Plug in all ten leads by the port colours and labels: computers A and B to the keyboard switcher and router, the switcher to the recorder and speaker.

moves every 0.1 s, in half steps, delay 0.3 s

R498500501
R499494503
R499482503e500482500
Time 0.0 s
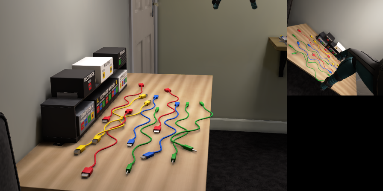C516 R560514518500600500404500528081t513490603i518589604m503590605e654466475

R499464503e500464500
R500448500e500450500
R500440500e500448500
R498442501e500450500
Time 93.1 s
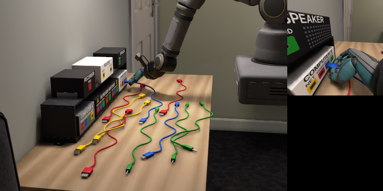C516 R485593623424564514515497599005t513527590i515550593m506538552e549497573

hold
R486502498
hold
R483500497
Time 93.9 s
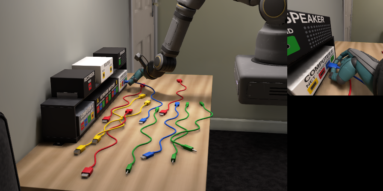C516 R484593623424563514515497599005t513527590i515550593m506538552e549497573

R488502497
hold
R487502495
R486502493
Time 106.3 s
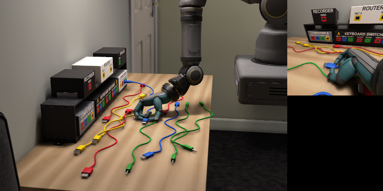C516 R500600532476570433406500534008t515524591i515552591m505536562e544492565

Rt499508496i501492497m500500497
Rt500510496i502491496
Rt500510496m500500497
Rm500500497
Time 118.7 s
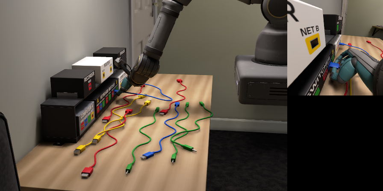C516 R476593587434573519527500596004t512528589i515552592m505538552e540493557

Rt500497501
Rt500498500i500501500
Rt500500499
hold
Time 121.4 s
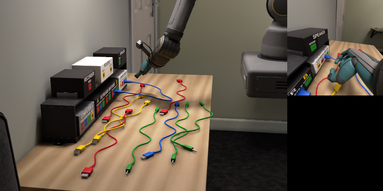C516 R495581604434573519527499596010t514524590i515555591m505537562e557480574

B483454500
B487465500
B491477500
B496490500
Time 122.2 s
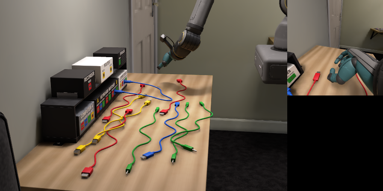C516 R514581637434573519527500596010t514524590i515555591m505537562e576480606

hold
Rt500498504i499504505
Rt500489511i498514512
Rt501479514i498526513
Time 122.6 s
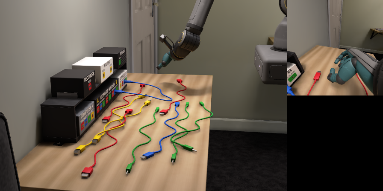C516 R514581636434573519527499596010t514524590i515555591m505537562e576480606

Rt499472509i499526507
Rt499476502i500520500
Rt498485499
hold
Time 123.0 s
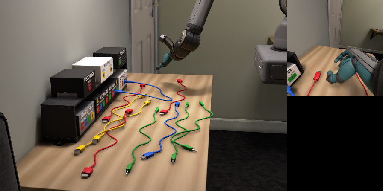C516 R514581636434573519527499596027t515514601i512569604m505537562e576480606

hold
hold
R499492498t500507501i501497501
R496486491t500509501i500495501
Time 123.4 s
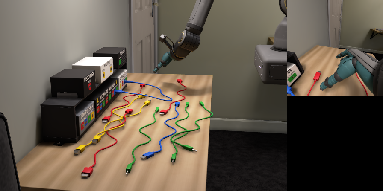C516 R514581636434573519527499596061t513490603i512589604m505537562e576480606

R490484467500496500500t500508501i500494502
R480486441501494502500t500506500i500492501
R471492412501492502500t500505500
R464496391499490503500t500505500i500496500
R460500382499488503500t500506500i500497499
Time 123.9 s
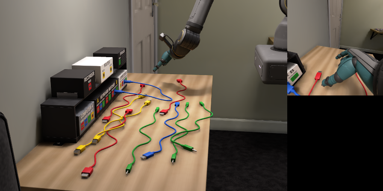C516 R513579634434573518526499596051t513498604i513585605m505537562e576478605

R458500378499488503500t500505500i500497500
R458500378501490502500t500505500i500496500
R460500378500490500500t500504500i500495500
R460500378501488502500e476530456
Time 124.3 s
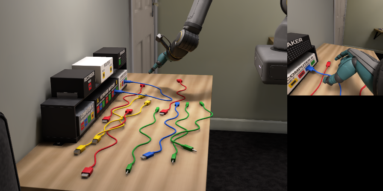C516 R507578616432572514520500598041t513504604i513578606m505537562e573479598

R461500379499488503500t500503500i500496500
R459500380499488503500t500503500i500495500
R459500380499488503500t500503500i500495500
R459500380499488503500t500504500i500495500
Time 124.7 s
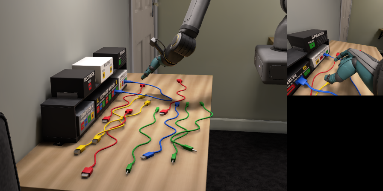C516 R501578596431572511515499599034t513508604i513573605m505537562e568484589

R461500379499488503500i500495500
R461500379499488503500t500504500i500495500
R462502383499488503500t500504500i500495500
R467508403499490503500t500504500i500495500
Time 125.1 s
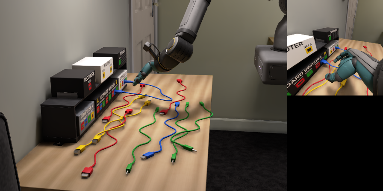C516 R492578571429571505506500600028t513512604i513567605m505537562e564490579

R475514426501492502500t500504500i500495500
R485516458t500504500i500495500
R494514481t500504500i500495500
Rt500504500i500495500
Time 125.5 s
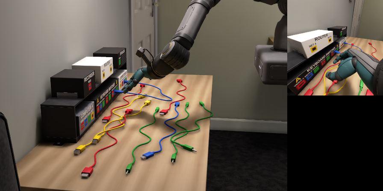C516 R485579549428570500500500600020t513516605i513561605m505537562e563499568

Rt500504500i500495500
R501500502t499505500i500494500
Rt499505500i500494500
Rt500505500i501495500
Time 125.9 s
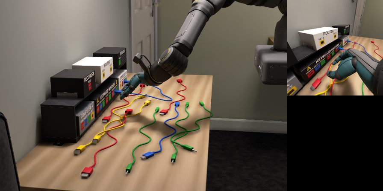C516 R483582543428569499498499600013t513521605i513555606m505537562e563505563

Rt500505500
Rt500505500i500498500
Rt500502500i500498500
Rt501505498i501494498
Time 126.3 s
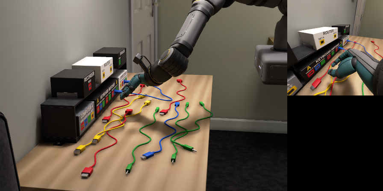C516 R483582543428569499498500600004t513526605i513549606m505537562e563505563

R499498503t500502500i500500499
Ri500501500
hold
hold
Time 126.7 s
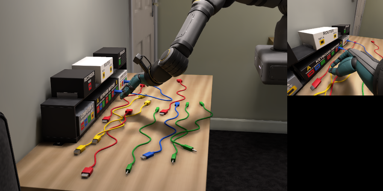C516 R483582543428569499498500600000t513530604i514545605m505537562e563505563

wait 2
R495504502
R484512503
R467526500
R453536497497500499500
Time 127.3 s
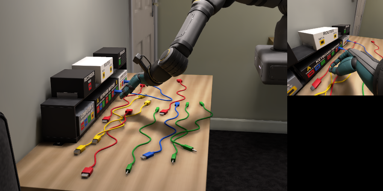C516 R483582543428569499498499600000t513532605i514546605m505537562e563505563

R446546496
R447548495
R464546499
R480540500
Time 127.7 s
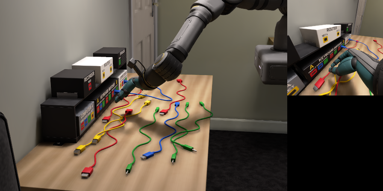C516 R479585543428569499498499600000t513532605i514546605m505537562e563512561

R492530501
R498520501
R508510499
R517502499
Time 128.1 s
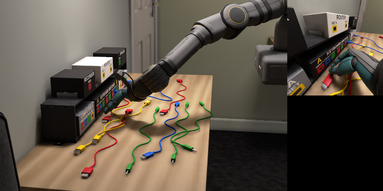C516 R471594542429570498498500600000t513532605i514546605m505537562e567530555

R523500498
R524498500t498499500
R518492501
R508484503500498500500t498499500
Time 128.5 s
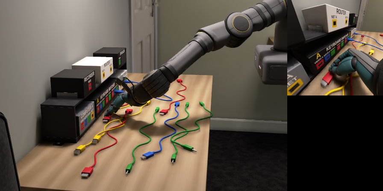C516 R472597542428570498498500600000t514533604i514546605m505537562e568533554

R502472504500490500500
R501464506502480499500t500497500i500503500
R500466511503468501500t500492500i499509500
R502474514503460501500t500488500i499513500
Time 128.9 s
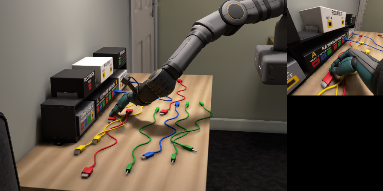C516 R475596542428570498497500600000t513532605i514546605m505537562e565525557

R503484516500458500500i499510500
R504486518502458499500
R503488516502458499500
R502488514503456501500
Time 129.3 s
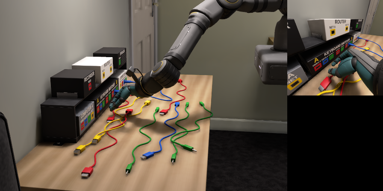C516 R475590542429569486480499598007t512525605i513554605m505537562e562512564

R502488514501456502500
R502488514501456502500
R500488515501456502500
R500488515501456502500
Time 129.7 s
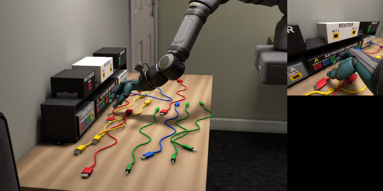C516 R476588545435569469455498589016t512520604i513559605m505537562e562502571

R499488513501456502500
R499488513501456502500
R499488513501456502500
R501488513501456502500
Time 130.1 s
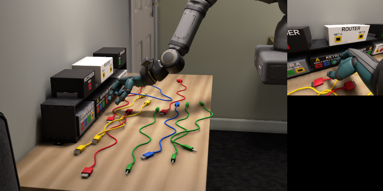C516 R476586546444569454434496575016t512519605i513559605m505537562e562496578

R501488513501456502500
R500488511501456502500
R499488512501458502500
R498488510501460502500
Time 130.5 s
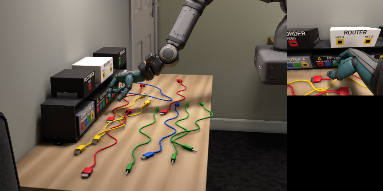C516 R476585548458569441416495555016t512519605i513559605m505537562e563496589

R498490510499468503500
R498492510499478503500
hold
hold
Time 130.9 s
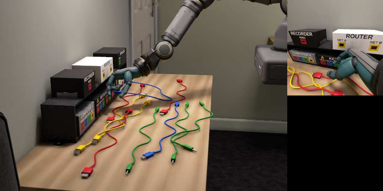C516 R477583549476569432404494528016t512519605i513559605m505537562e566502604

R500498500500498500500
hold
hold
hold
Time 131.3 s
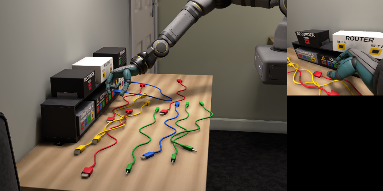C516 R477582551482569430402493518016t512519605i513559605m505537562e568508611

R499506492
R496514482500502500500
R492526464500504500500
R488536450500506500500
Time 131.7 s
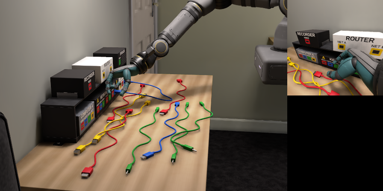C516 R477582550483569430402493518016t512519605i513559605m505537562e568509612

R487546442500506500500
R488550444501506502500
R492548462
R495542480
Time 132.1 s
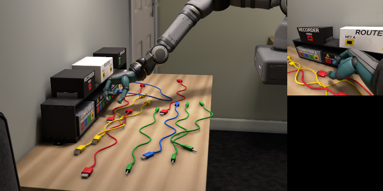C516 R476586545482569430402494519016t512519605i513559605m505537562e565510605

R498532496
R500520500
hold
hold
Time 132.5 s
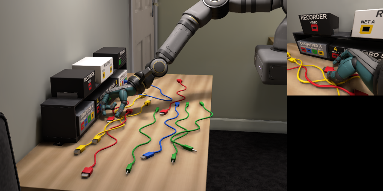C516 R474596537479569431403493522016t512519605i513559605m505537562e562516596

hold
R502504499t499503500i500497500
R504502500t499505500i500495500
Ri500495500
Rt498504500i500495500
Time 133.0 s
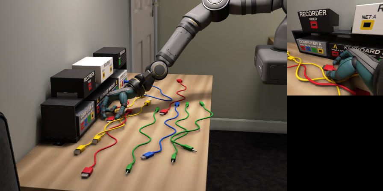C516 R474597537479569431403493522016t514520604i513559605m505537562e562519596

Rt498504500i500495500
Rt498504500
R500502500t498506498i501494498
Rt499512496i502488496m500500497
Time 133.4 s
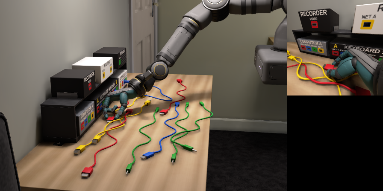C516 R474597537479569431403493522010t515523605i513554606m505537562e562518596

Rt499518493i503483493
hold
Rt499518494i503483493m500500497
Ri503483494
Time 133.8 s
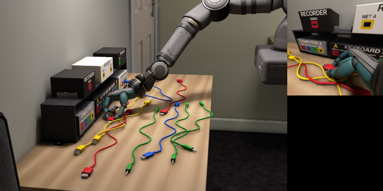C516 R474597537479569431403493522008t515524605i513552605m505537561e562518596

Rm500500497
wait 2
R501494502t499517494m500500498
R501484502
R501466502t499515496i502485495m500500498
R505450502500502500500t500509498i501490497m500500498
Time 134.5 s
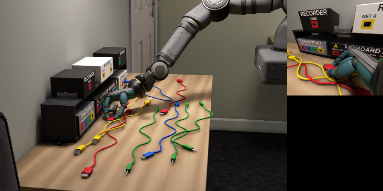C516 R474597537479569431403493522007t515525604i513552605m506537556e562518595

R512428503500504500500t500508498i501492497
R524412504500508500500t501508498
R537398505500512500500i501492498
R552394507499518498500t501509498i501491498
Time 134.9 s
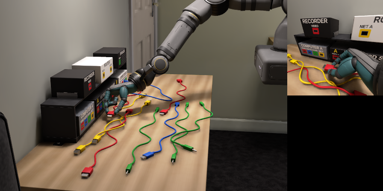C516 R475591537479569431403493523008t513524605i513552606m506537554e562513596

R569400511499522498500t501511497i502489497
R584414515500528500500t501513496i502487495
R602444517500534500500t501515496i502486495
R616470518500538500500t502516495i503485494m500501500
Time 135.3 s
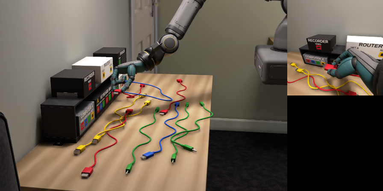C516 R482573538473569433405493531008t514525605i513552606m506537553e565492594

R625492518500540500500t502518494i503483494
R626502522500542500500e534458469
R620506522500542500500
R606508525500542500500
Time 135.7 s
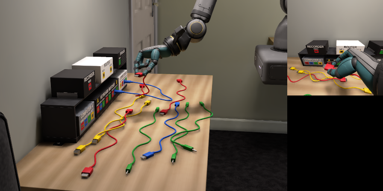C516 R497563541461569439412493548007t514525605i513552605m506537553e576472587

R574514528500542500500
R537520534500544500500
R498528538500544500500
R471532542500544500500
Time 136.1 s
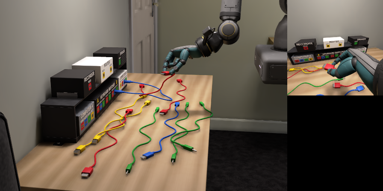C516 R520564546444568453430493571007t515525604i513552606m506538553e581465581

R459534545500542500500t501512497i502488496
R454532545500542500500t500507498i501492498
R453532546500544500500
R451532546500544500500
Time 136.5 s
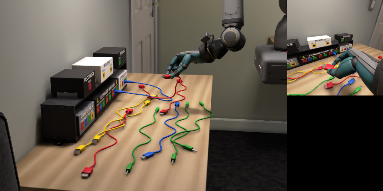C516 R521568553435568467449492586007t515525604i513552606m506538553e577470578

R451532546500544500500
R451532546501542502500
R453532546501542502500
R451532546499542503500
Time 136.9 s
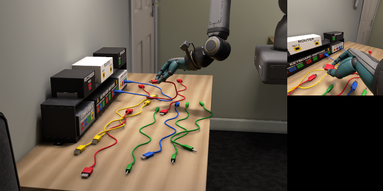C516 R512574561428568486475492596008t515525605i513552606m506538553e571478577

R444534545498540501500
R434534543500534500500
R432534533500524500500t501509498i502491497
R435528525500514500500t501511497i502489496
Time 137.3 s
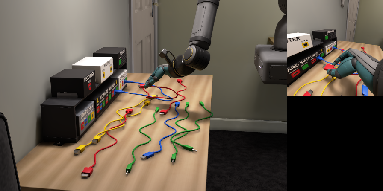C516 R501581571427567509505492600008t515525604i513552606m506538553e565488576

R442522517t501513496i502487495
R453518513501502502500t501515495i502486495
R467512509t501517495i502485495
R480508505t501518494i503484494
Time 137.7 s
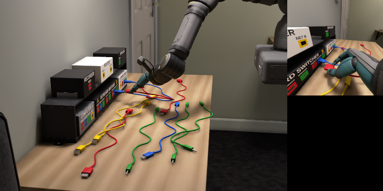C516 R491587577429568519519492598008t515524605i513552605m506538553e561501575

R490502502t501513496i502488496
Rt500507498i501492498
hold
hold
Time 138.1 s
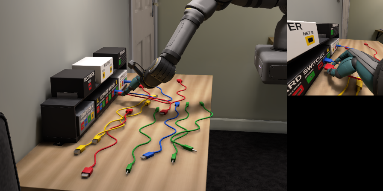C516 R484590579429567520520492598007t515525604i513552605m506538553e560508574

R495500502497500499500
R491500504497498497500
R489500505497498497500
R491500504497498497500
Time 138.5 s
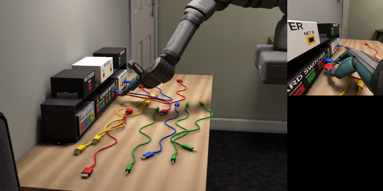C516 R483590579429567520520492598008t515525604i513552606m506538553e560508574

R493500503
R495500502
R495498502
R495498502
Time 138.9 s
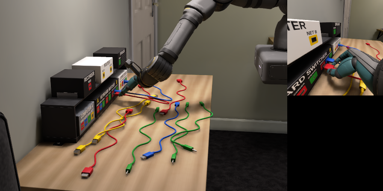C516 R481590579430569518519494598008t515525604i513552606m506538553e560509575

R493498503
R493500503t500510498i502490497
Rt501511497i502488496
Rt501513496i502486495
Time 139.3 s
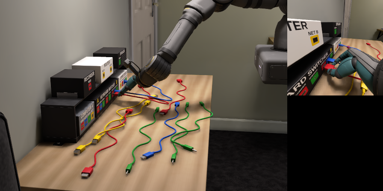C516 R480590579430569518519494598008t515525604i513552606m506538553e560509575

Rt502515495i502485494
Rt503516495i503483494
Rt503517494i503482493
Rt503520492i504479491
R494498501t504530486i506470484
R491498500t505531485i507468483
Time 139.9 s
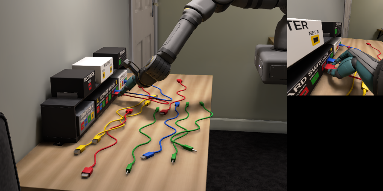C516 R480590579430569518519494598007t514526604i513552605m506538553e560509575

Rt505531485i507468482
R492500501
hold
hold
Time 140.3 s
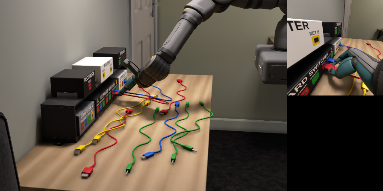C516 R480590579430569518519494598006t514527604i513552605m506538553e560510575

hold
R491500500
R489500500
R485500500
R485500500
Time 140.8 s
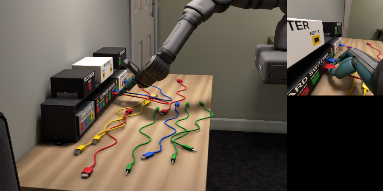C516 R480590579430569518519494598006t514527604i513552605m506538553e560510574

R482500499
R480500500
R478502501t503531485
hold
